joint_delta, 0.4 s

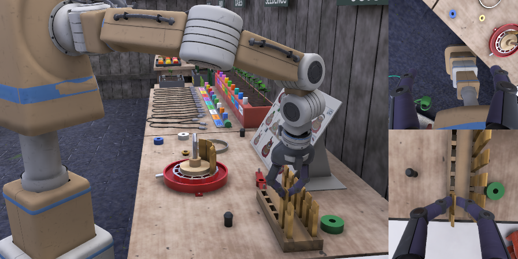R joints 96 92 -118 77 -59 20 123, 275 -611 121, 22 21 -95, 71 -71 0, 0, tips 0 -8 145, 0 9 146. L joints 143 -1 -126 80 -64 57 -102, 396 103 422, 0 0 -100, 0 -100 0, 126, tips 0 75 146, 0 -74 147. Torso joints 584. Base. Camera -453 -960 533, 72 62 -31, 65 -76 -2

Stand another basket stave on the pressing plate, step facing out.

R542447574467345507360499t500519489i500471482 L499499499498500501499500
